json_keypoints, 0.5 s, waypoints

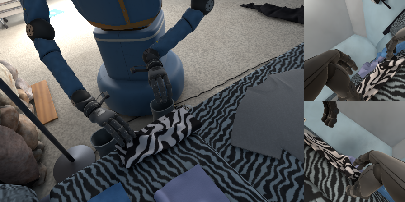R 603 138 305, 33 57 -75, 38 65 66, 60, tips 17 22 124, 28 99 125, 6 99 124, -17 99 121. L 471 246 366, 67 31 -67, -61 -28 -74, 68, tips 13 9 123, 26 -77 124, 6 -75 125, -15 -76 121. Camera 923 374 826, -67 -24 -70, -22 97 -12
{"right": {"points": [563.2, 69.7, 395.0, 587.7, 111.7, 278.1, 618.0, 164.1, 331.0], "thumb": [16.9, 22.2, 123.7], "index": [28.3, 98.7, 125.1], "middle": [5.6, 99.3, 124.5], "ring": [-17.3, 98.9, 121.3]}, "left": {"points": [390.5, 208.5, 446.1, 444.2, 233.6, 332.8, 498.2, 258.3, 398.4], "thumb": [12.8, 8.8, 122.7], "index": [26.3, -76.9, 124.4], "middle": [5.6, -75.4, 125.0], "ring": [-15.1, -75.5, 121.2]}}

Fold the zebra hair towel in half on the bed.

{"right": {"points": [556.3, 84.5, 397.5, 581.0, 126.6, 280.8, 611.0, 178.7, 333.3], "thumb": [16.9, 21.9, 123.6], "index": [27.9, 98.7, 125.1], "middle": [5.6, 98.9, 124.5], "ring": [-17.2, 99.1, 121.3]}, "left": {"points": [390.4, 208.5, 446.2, 444.2, 233.7, 332.9, 498.0, 258.4, 398.4], "thumb": [13.0, 8.3, 123.1], "index": [25.9, -76.0, 124.6], "middle": [5.6, -75.0, 124.2], "ring": [-15.7, -76.4, 121.2]}}
